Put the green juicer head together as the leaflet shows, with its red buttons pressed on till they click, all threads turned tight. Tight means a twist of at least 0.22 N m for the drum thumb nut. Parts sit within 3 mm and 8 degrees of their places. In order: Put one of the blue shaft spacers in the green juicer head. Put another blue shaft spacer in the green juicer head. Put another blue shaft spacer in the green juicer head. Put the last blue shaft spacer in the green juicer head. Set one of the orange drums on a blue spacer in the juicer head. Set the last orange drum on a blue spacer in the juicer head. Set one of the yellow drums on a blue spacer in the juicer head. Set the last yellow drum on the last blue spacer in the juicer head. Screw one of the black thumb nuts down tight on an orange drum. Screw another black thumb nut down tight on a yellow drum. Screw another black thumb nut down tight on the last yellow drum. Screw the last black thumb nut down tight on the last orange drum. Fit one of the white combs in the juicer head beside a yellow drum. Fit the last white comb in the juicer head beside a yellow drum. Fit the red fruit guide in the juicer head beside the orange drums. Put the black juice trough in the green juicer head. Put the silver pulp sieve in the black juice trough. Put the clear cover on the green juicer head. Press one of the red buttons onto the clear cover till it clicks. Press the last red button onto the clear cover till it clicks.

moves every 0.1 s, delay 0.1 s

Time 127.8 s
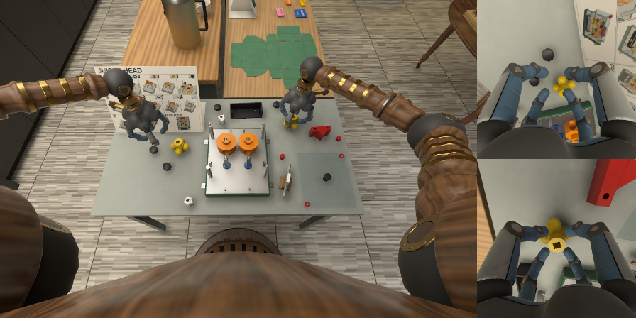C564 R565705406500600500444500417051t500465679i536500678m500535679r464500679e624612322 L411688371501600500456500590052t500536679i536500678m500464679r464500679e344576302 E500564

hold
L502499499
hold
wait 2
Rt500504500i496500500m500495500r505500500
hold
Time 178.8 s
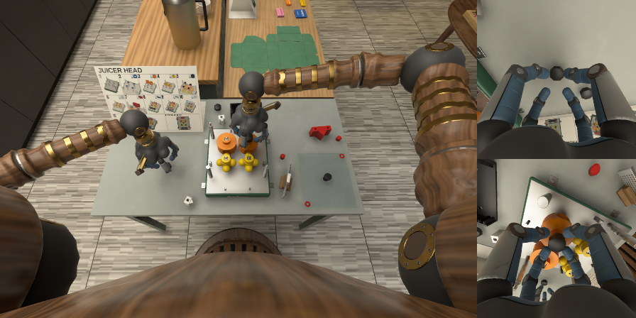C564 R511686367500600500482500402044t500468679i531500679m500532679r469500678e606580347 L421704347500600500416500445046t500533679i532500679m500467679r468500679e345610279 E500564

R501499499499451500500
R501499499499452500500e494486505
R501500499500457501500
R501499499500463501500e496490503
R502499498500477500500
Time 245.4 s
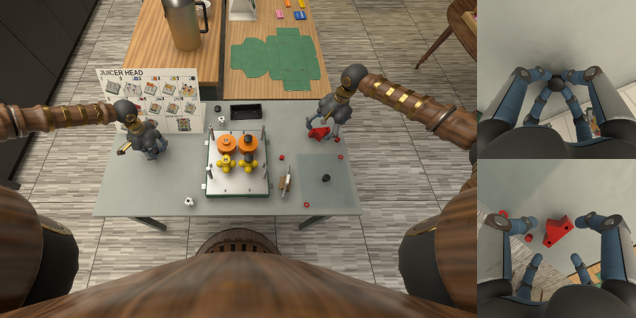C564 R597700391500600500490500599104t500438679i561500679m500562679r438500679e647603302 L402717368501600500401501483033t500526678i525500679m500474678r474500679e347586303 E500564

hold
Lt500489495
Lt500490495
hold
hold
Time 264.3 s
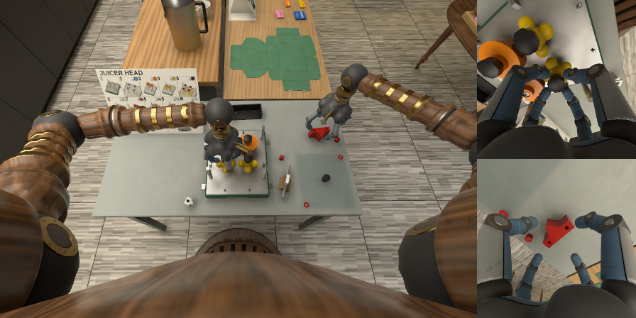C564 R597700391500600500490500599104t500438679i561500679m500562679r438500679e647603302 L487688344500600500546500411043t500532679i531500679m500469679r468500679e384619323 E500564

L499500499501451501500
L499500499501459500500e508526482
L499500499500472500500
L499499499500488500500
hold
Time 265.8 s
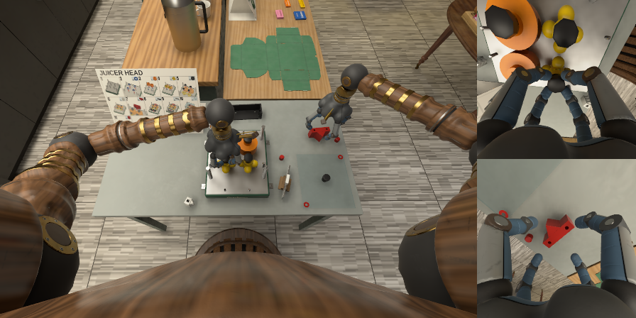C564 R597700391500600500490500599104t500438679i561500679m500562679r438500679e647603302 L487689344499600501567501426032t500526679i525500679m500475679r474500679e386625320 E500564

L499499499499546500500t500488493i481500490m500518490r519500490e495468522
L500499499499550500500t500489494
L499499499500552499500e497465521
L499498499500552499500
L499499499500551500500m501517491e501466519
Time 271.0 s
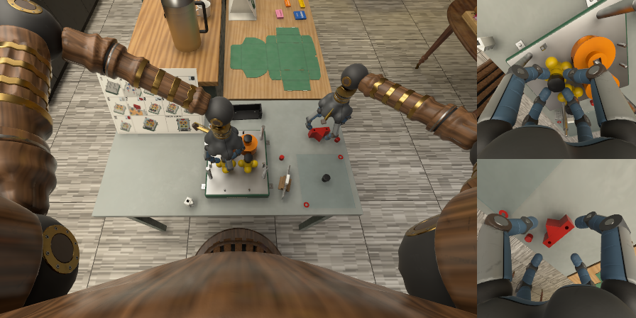C564 R597700391500600500490500599104t500438679i561500679m500562679r438500679e647603302 L487689344500600499453501588043t500531678i531500678m500469678r469500679e396567349 E500564

L499500498500451501500
L499499498500452500500e489523492
L499499499501452500500
L499500499501452500500e490524491
L499500499500452500500
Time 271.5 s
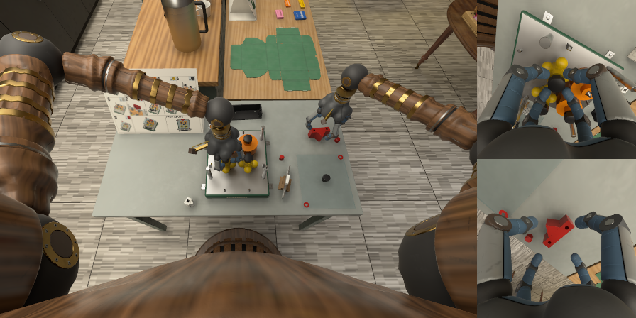C564 R597700391500600500490500599104t500438679i561500679m500562679r438500679e647603302 L487688344500600500400500505043t500532678i532500678m500469678r468500679e389580344 E500564

L499500499500451500500e492527489
L500500499500450500500
L500500499500450500500e493527488
L499500499501450500500
L499499499501450500500e495529486
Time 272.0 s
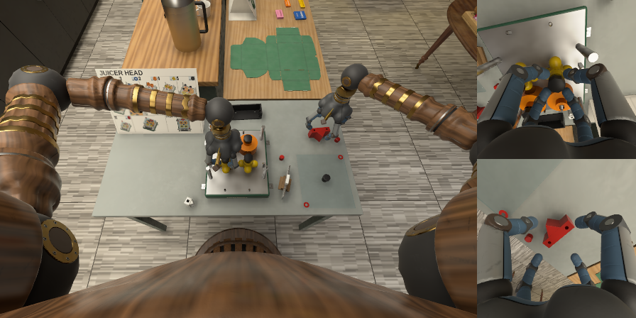C564 R597700391500600500490500599104t500438679i561500679m500562679r438500679e647603302 L487689344500600500439500420043t500532678i532500678m500469678r468500679e385596337 E500564

L499499498500449500500
L500500499500449500500e499531484
L499500499501449500500
L499500499501448500500e502533481
L499500498500447500500
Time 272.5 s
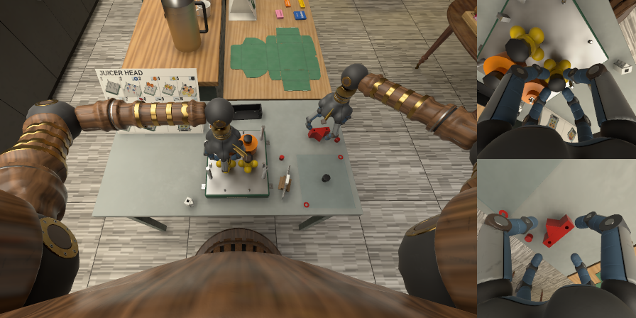C564 R597700391500600500490500599104t500438679i561500679m500562679r438500679e647603302 L487688344500600501524500403043t500532678i532500678m500469678r468500679e384614327 E500564

L499500498500447500500e506534479
L499500499501451500500
L499499500501458501500
L500499499500470501500e508519488
L500500499500486500500
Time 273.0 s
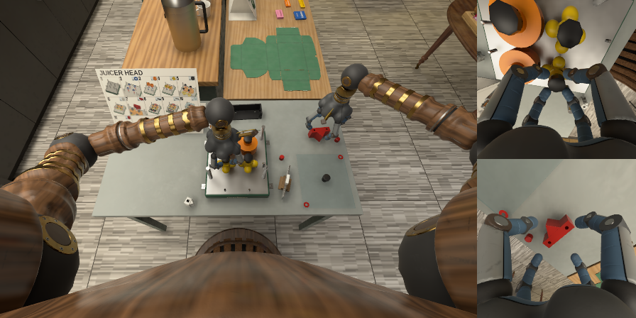C564 R597700391500600500490500599104t500438679i561500679m500562679r438500679e647603303 L487689344499600500590500456043t500532678i532500678m500469678r468500679e387630316 E500564

L499500499
hold
hold
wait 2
L500501499
hold
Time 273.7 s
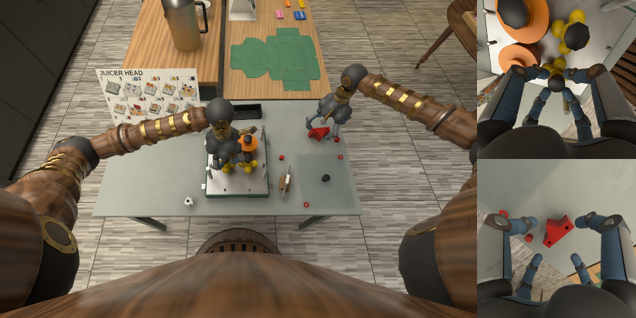C564 R597700391500600500490500599104t500438679i561500679m500562679r438500679e647603303 L487689344499600500590501456043t500532678i532500678m500469678r468500679e388630316 E500564

hold
hold
L499499499501502500500t500496500i496500500m500504500r504500500
L499499499500504500500
L499499498500505500500r504500500
L499500499500507500500t500496500i496500500m500504500r505500500
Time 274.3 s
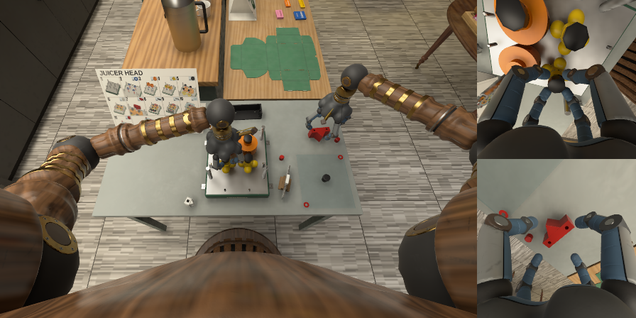C564 R597700391500600500490500599104t500438679i561500679m500562679r438500679e647603303 L487689344499600500588501452036t500528678i528500678m500472679r472500679e387630317 E500564

L499500499500514500500i496500500m500501500
L498500499500521500500t500496500i496500500m500499500r500501500e495484512
L499500499500531500500t500499500i498500499m501503499r503500499
L499500499500541500500t500495497i491500495m500510495r510500495e494471520
L498500499500549499500t500490495i485500492m500517492r517499492
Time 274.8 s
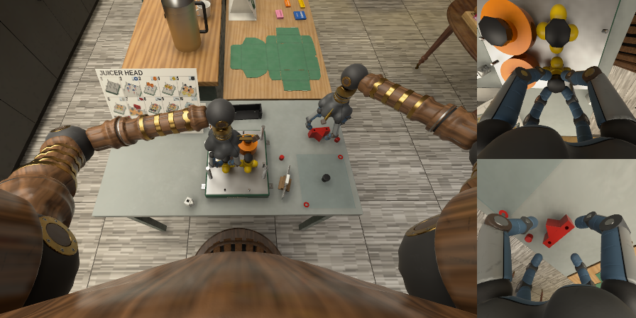C564 R597700391500600500490500599104t500438679i561500679m500562679r438500679e647603303 L487689344499600501561501421034t500526679i526499679m499472679r473500679e385619324 E500564

L498499499500552499500t500489494i484501492m500518491r519499491e495465521
L499499499500552500500r517499491
L499499499499551500500i484500492r516499492e501466520
L499498499499550500500m499516492
L499498499500550500500e503468516
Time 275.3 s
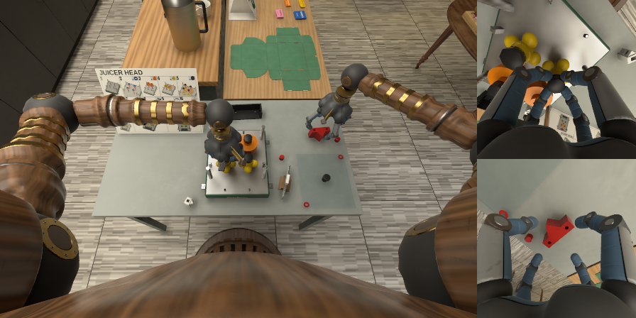C564 R597700391500600500490500599104t500438679i561500679m500562679r438500679e647602302 L487689344500600500468500405031t500525678i525500678m500474678r475500678e384601335 E500564

L498499499500551499500
L498499499500551500500e506469515
L499498499500550500500
L499499499499550500500
L498499499500551500500e511470513
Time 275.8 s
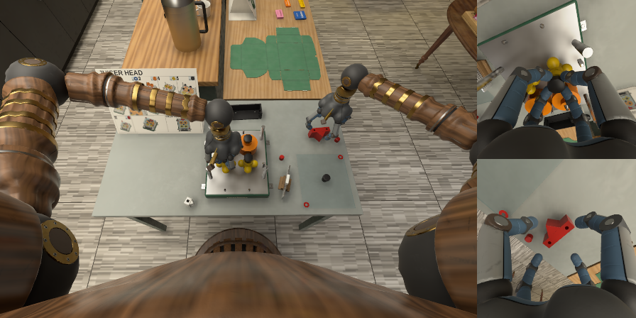C564 R597700391500600500490500599104t500438679i561500679m500562679r438500679e647603302 L487689344501600500404501474031t500525678i525500678m500474678r475500678e388585342 E500564

L498498499500550500500
L499498499500549500500
L499499499500548500500
L499499499500548500500e513477509
L499498500500548500500
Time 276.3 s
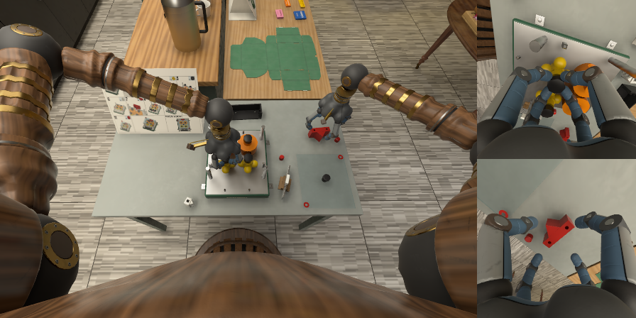C564 R597700390500600500490500599104t500438679i561500679m500562679r438500679e647602302 L487689344501600499423501563031t500525678i525500678m500474678r475500678e394570348 E500564

L499499500500548500500e515477508
L499499499500549500500
L499499499500549500500
L499499499500549500500t500491496i487501494m501513494r514498493e516480506
L499499499500549500500t500490495i486502493m502515493r516497492
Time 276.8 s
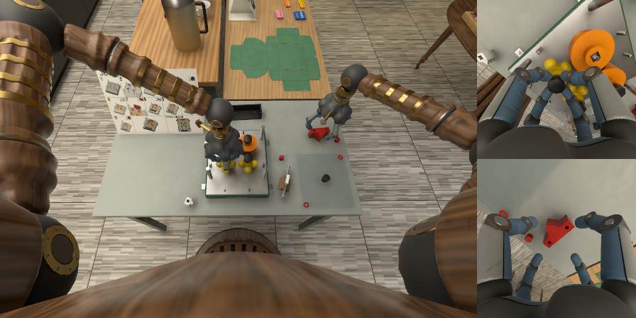C564 R597700391500600500490500599104t500438679i561500679m500562679r438500679e647603302 L487689344500600499514501599031t500525678i524498678m496474678r474502679e402559351 E500564

L500499499500549500500m504516492r518495491e517482505
L500499499500549500500t500489494i485507492m507516492r518492491
L499499499500550500500i484511492m510516493r517488492e518481504
L498499499500543500500i484511491m511516492r515489492
L498499499500527500500
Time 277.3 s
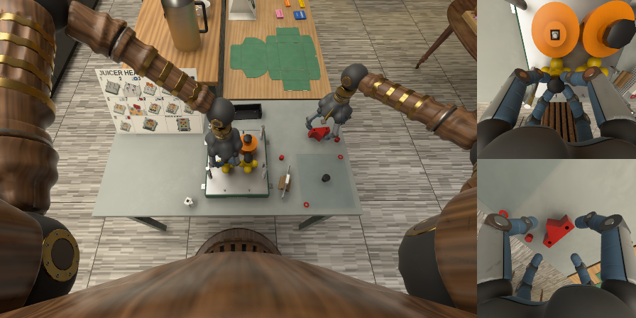C564 R597700390500600500490500599104t500438679i561500679m500562679r438500679e647602302 L487689344499600500582501557029t500524677i524495677m493475678r476505678e411549354 E500564

L498499499500515500500i485512492m513516492r515487492
L499499499500498500500
Li485514492m514515492r515486492
hold
hold
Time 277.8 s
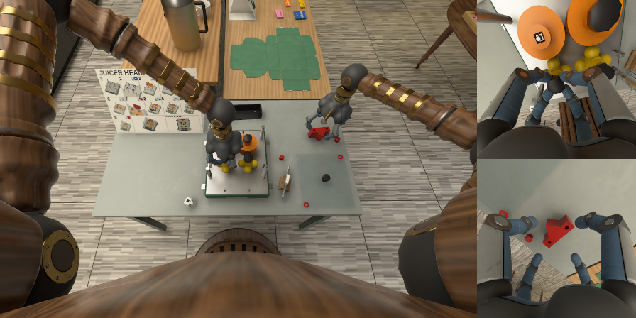C564 R597700391500600500490500599104t500438679i561500679m500562679r438500679e647602302 L487689344499600499588501548030t500524677i525497678m496475678r476503678e411549354 E500564

hold
L499500499t500492496i487506494m507513494r512494494
Lt500497499i495504498m504505498r505496498
Lt500501500i501500500m500499500r499500500
L499498499t500501500r499500500
L499494499t500502500i502501500m501498500r498500500
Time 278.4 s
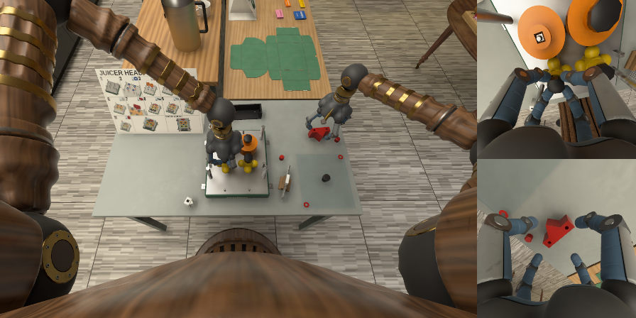C564 R597700391500600500490500599104t500438679i561500679m500562679r438500679e647603302 L487689344499600499588501547034t500526678i527497678m495472679r474503679e411549354 E500564

L499490499t500502499i502501499m501498499r498499499
L499484499t500503499i503500499m501498499r498499499
L499482499e500483498
L499488498t500502500i502501500r498499500e502488499
L499496499t500502501i502502501m502498501r497498501e501497500
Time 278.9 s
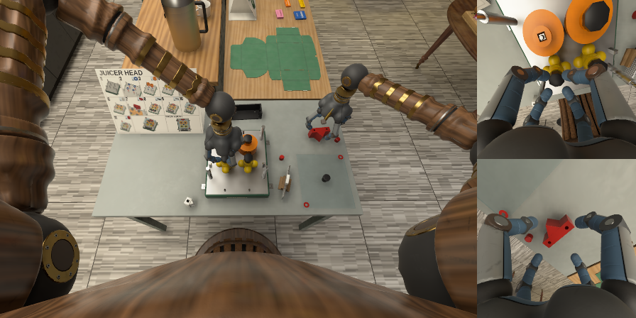C564 R597700391500600500490500599104t500438679i561500679m500562679r438500679e647603302 L487682344499600500588501547039t500529677i530497677m496470678r471502678e410542353 E500564

Lm503498501e499503500
Lt500502501
Li501501501
R499497499 Lt500501501
Re500504503 L499498498r499499500e499501499
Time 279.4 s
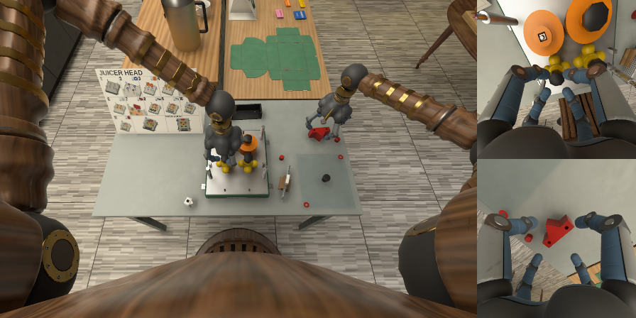C564 R597700390500600500490500599104t500438679i561500679m500562679r438500679e647602302 L487682344499600499588501547043t500531678i531499679m499469679r469501678e410542353 E500564

Re501507503 Le498502498
Re501509503 Lm501500500e498504497
Re502508503 Le498504497
Re502510503 Le497505496
Re501510503 Le498505496
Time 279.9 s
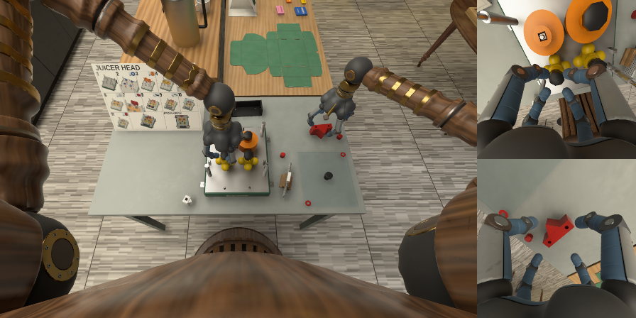C564 R597691391500600500490500599104t500438679i561500679m500562679r438500679e649598302 L487673344499600500588501547044t500532679i532500679m500469679r468500679e408535351 E500564

R499499499e501509503 L499500499e498504497
Re500508503 Le498505497
Re500506503 L499500499e498505498
R499499499
hold
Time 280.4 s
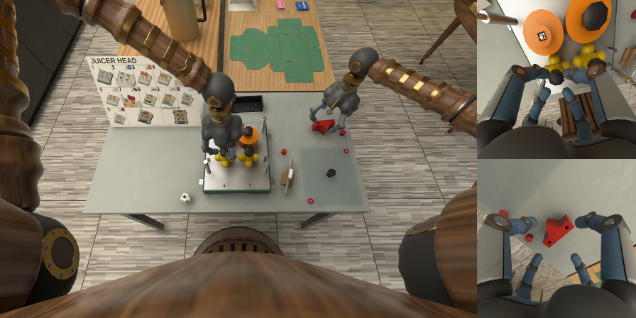C564 R597685391500600500490500599104t500438679i561500679m500562679r438500679e650595302 L487667344499600499588501547044t500532679i532500679m500469679r468500679e407530349 E500564

hold
hold
hold
L498493504500499500500e491506498
L497486510500496500500e483509496
L495484522501491501500e485503496
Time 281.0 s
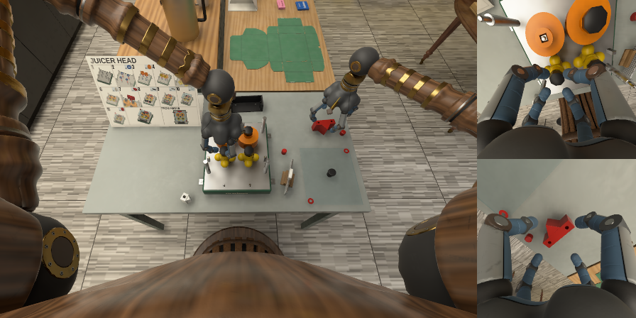C564 R597685391500600500490500599104t500438679i561500679m500562679r438500679e650595302 L486663348499600500586501551043t500532679i532500679m500469679r468500679e403531348 E500564

L493485535501487501500e493498497
L493484546500483502500e492503498
L491482553500480503500e488513499
L490481556501480503500e494512501
L489481557501480502500e502504502
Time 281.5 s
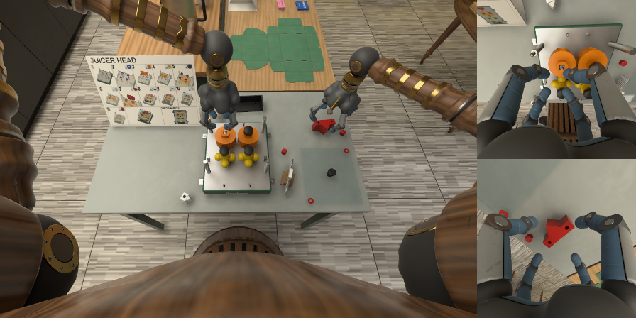C564 R597685391500600500490500599104t500438679i561500679m500562679r438500679e650595302 L482655373495600499566504575043t500532679i532500679m500469679r468500679e398533347 E500564

L491481556501479502500e510501504
L491480556500479503500e515502506
L490480556500480503500e518505508
L490481556500480503500e521507509
L489481556500479503500e526509510
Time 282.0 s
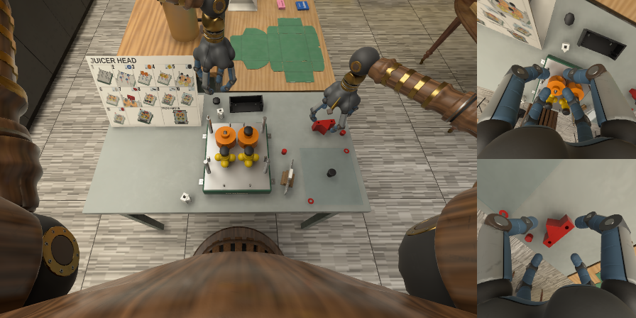C564 R597685390500600500490500599104t500438679i561500679m500562679r438500679e650595302 L477644405491599494532508595043t500532679i532500679m500469679r468500679e405535350 E500564

L490482555500479503500e530513511
L491491551500481502500e532520512
L492505544501485502500e533526512
L495530526501491502500e528532510
L498552508e519538508
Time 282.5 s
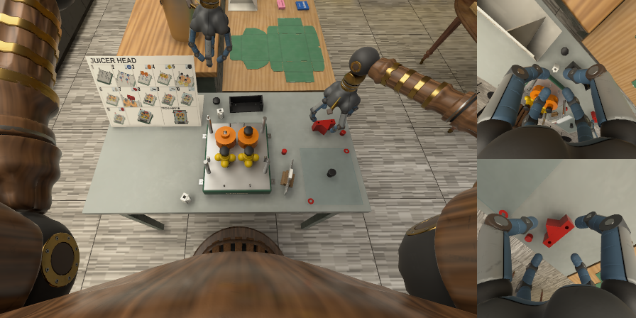C564 R597685390500600500490500599104t500438679i561500679m500562679r438500679e650595302 L473648430490599489500511599043t500532679i532500679m500469679r468500679e420545355 E500564

L499562499e512541505
L498562497e512541504
L499561497e514542502
L500558498e517543501
L500549498e516537499
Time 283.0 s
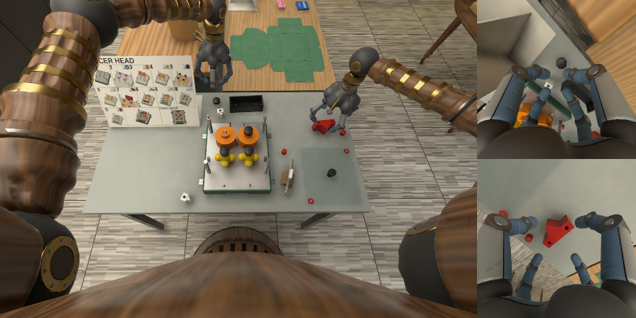C564 R597685390500600500490500599104t500438679i561500679m500562679r438500679e650595302 L473678430490599489500511599043t500532679i531500679m500469679r468500679e427566357 E500564

L500540497e515531498
L499528498
L499517498
L500507498
hold
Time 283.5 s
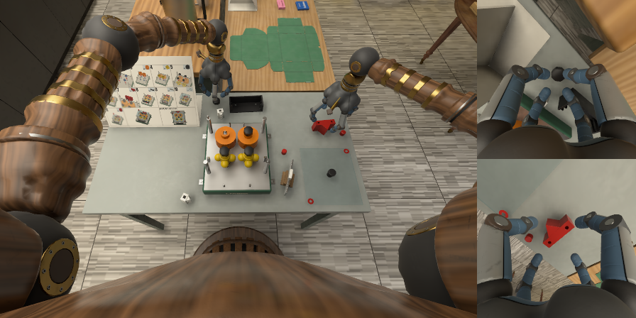C564 R597685390500600500490500599104t500438679i561500679m500562679r438500679e650595302 L473692430490599490500510599043t500532679i531500679m500469679r468500679e430576356 E500564

L499499498
hold
L499499499t500497500i498500500m500502500r502500500
Lt500491500i492500500m500508500r508500500
Lt500488500i488500500m500511500r511500500
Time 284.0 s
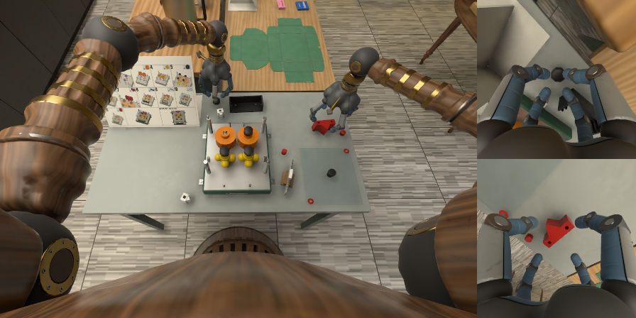C564 R597685390500600500490500599104t500438679i561500679m500562679r438500679e650595302 L473692430490599490500510600038t500528679i529500679m500470679r470500679e430576356 E500564

Lt500488500i488500500m500512500r512500500
Lt500494500i494500500m500507500r511500500
Lt500496500i494500500m500505500r505500500
Lt500498499i497500499m500502499r502500499
Lt500494497i491500496m500508496r506500496
